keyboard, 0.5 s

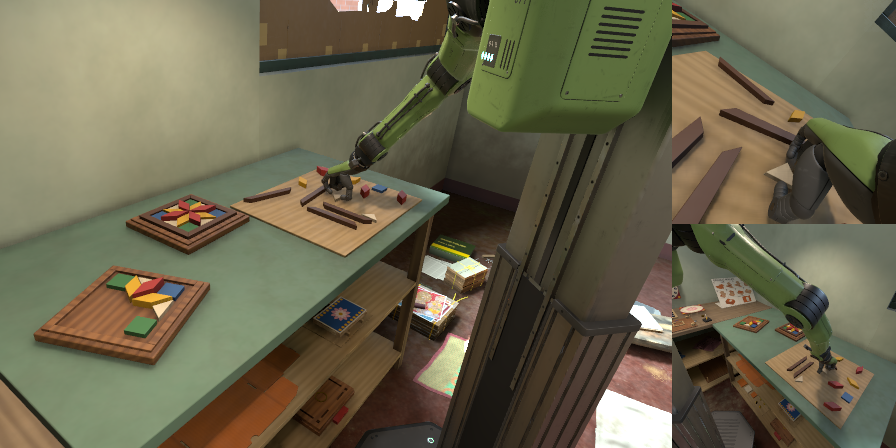R 50 562 1234, -1 100 0, -74 -1 67, 22, tips 17 21 107, 17 72 107, 6 44 74, -10 40 66. Base. Camera 572, 4 47 88, 100 -9 0

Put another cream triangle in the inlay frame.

> x8 thumb 0 5 1 index 0 -7 1
